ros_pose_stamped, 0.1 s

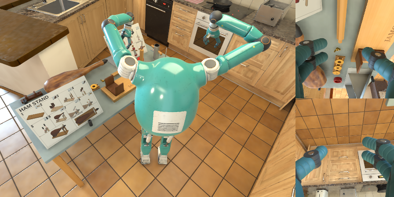R 354 -343 1178, 30 -28 -91, 72 70 2, 52, tips 0 -35 145, 12 34 146, -12 34 146. L 522 307 1027, -26 21 -94, -67 -74 2, 51, tips 0 35 146, 12 -34 147, -12 -34 146. Base. Camera -724 159 1788, 66 -4 -75, -1 -100 5
right_pose: {position: {x: 0.3539, y: -0.3425, z: 1.1781}, orientation: {x: 0.382, y: 0.900, z: -0.071, w: 0.197}}
right_gripper: {position: 0.0515}
right_thumb: {thumb_x: 0.0000, thumb_y: -0.0350, thumb_z: 0.1453}
right_index: {index_x: 0.0115, index_y: 0.0337, index_z: 0.1463}
right_middle: {middle_x: -0.0115, middle_y: 0.0337, middle_z: 0.1463}
left_pose: {position: {x: 0.5223, y: 0.3073, z: 1.0271}, orientation: {x: -0.920, y: 0.354, z: 0.159, w: 0.051}}
left_gripper: {position: 0.0515}
left_thumb: {thumb_x: 0.0000, thumb_y: 0.0350, thumb_z: 0.1458}
left_index: {index_x: 0.0115, index_y: -0.0336, index_z: 0.1465}
left_middle: {middle_x: -0.0115, middle_y: -0.0336, middle_z: 0.1464}
base: {forward: 0.0000, left: 0.0000, turn_left: 0.000}

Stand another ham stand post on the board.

right_pose: {position: {x: 0.3536, y: -0.3425, z: 1.1781}, orientation: {x: 0.382, y: 0.900, z: -0.071, w: 0.197}}
right_gripper: {position: 0.0517}
right_thumb: {thumb_x: 0.0000, thumb_y: -0.0353, thumb_z: 0.1454}
right_index: {index_x: 0.0115, index_y: 0.0336, index_z: 0.1464}
right_middle: {middle_x: -0.0115, middle_y: 0.0336, middle_z: 0.1464}
left_pose: {position: {x: 0.5269, y: 0.3107, z: 0.9661}, orientation: {x: -0.916, y: 0.361, z: 0.165, w: 0.058}}
left_thumb: {thumb_x: 0.0000, thumb_y: 0.0350, thumb_z: 0.1459}
left_index: {index_x: 0.0115, index_y: -0.0337, index_z: 0.1465}
left_middle: {middle_x: -0.0115, middle_y: -0.0337, middle_z: 0.1464}
base: {forward: -0.0001, left: 0.0001, turn_left: 0.000}
